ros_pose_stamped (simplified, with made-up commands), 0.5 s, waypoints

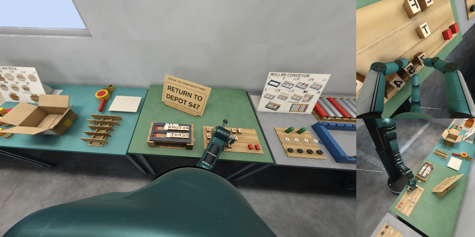R 483 -178 864, 11 -53 -84, -76 -58 28, 40, tips 0 -28 152, 25 14 152, -25 14 152. Base. Camera 101 20 1554, 57 16 -81, 27 -96 0
pose: {position: {x: 0.4831, y: -0.1779, z: 0.8636}, orientation: {x: 0.875, y: -0.392, z: 0.164, w: 0.232}}
gripper: {position: 0.0404}
thumb: {thumb_x: 0.0000, thumb_y: -0.0285, thumb_z: 0.1524}
index: {index_x: 0.0248, index_y: 0.0143, index_z: 0.1523}
middle: {middle_x: -0.0246, middle_y: 0.0142, middle_z: 0.1522}
base: {forward: 0.0000, left: 0.0000, turn_left: 0.000}

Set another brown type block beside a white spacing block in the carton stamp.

pose: {position: {x: 0.4833, y: -0.1780, z: 0.8633}, orientation: {x: 0.875, y: -0.392, z: 0.165, w: 0.231}}
gripper: {position: 0.0299}
thumb: {thumb_x: 0.0000, thumb_y: -0.0222, thumb_z: 0.1524}
index: {index_x: 0.0208, index_y: 0.0123, index_z: 0.1523}
middle: {middle_x: -0.0206, middle_y: 0.0122, middle_z: 0.1522}
base: {forward: 0.0000, left: 0.0000, turn_left: -0.001}
